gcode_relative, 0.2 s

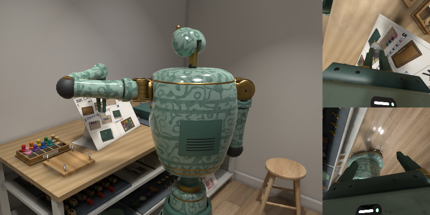R 351 -215 691, 0 0 -100, 0 -100 0, 110. L 286 435 1047, 8 -2 -100, 34 94 0, 17. Base. Camera -1226 298 1573, 94 -11 -32, -11 -99 2

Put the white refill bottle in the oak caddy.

T2 G91 G1 X-36.9 Y28.6 Z3.8 A0.3 B1.1 C0.4 S0.0
